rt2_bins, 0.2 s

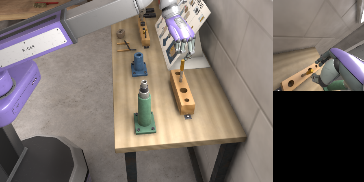R 769 117 185, 0 0 -100, 67 -74 0, 31, tips 15 24 122, 24 70 123, 6 71 123, -9 31 78, -18 32 70. Camera 721 -673 705, -12 74 -67, 99 13 -3

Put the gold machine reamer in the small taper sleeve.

0 129 130 126 128 129 128 170 128 128 128 128 128 128 128 128 128 128 128 128 128 128 128
